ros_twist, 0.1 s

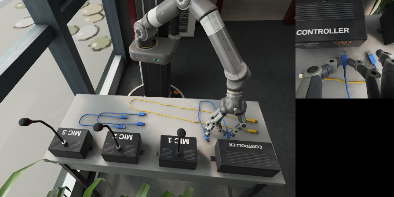R 537 552 52, 48 9 -87, 11 -99 -5, 11, tips 0 -20 175, 30 93 177, 0 15 176, -30 93 177. Base. Camera 1075 400 831, -61 -27 -74, -32 95 -8

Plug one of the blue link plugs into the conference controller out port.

twist: {linear: {x: 0.041, y: 0.006, z: 0.003}, angular: {x: 0.00, y: 0.00, z: 0.00}}
gripper: {position: 0.000}
thumb: {thumb_x: 0.000, thumb_y: 0.000, thumb_z: 0.000}
index: {index_x: 0.000, index_y: 0.000, index_z: 0.000}
middle: {middle_x: 0.000, middle_y: 0.000, middle_z: 0.000}
ring: {ring_x: 0.000, ring_y: 0.000, ring_z: 0.000}
cmd_vel: {linear: {x: 0.000, y: 0.000}, angular: {z: 0.00}}
